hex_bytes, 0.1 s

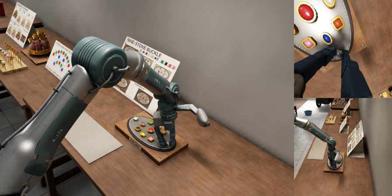R 152 735 817, 19 98 -3, 98 -19 -11, 23. Base. Camera 785, 4 54 84, 100 -7 0

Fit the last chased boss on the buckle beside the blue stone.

800800800800800800936800800800
